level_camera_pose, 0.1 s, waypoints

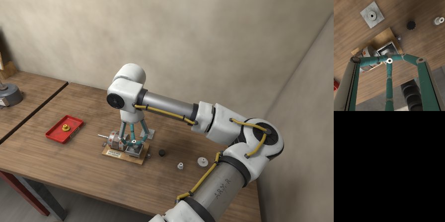R -76 600 446, 1 100 -1, 27 -1 -96, 10, tips 0 -11 198, 11 6 198, -9 6 199. Base. Camera 703, 6 68 73, 100 -9 0
R481650361501600499527499404010t500500500i500500500m500500500 B500500500

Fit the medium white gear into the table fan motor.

R481657362500600499527500404000t500508497i488492495m511493495
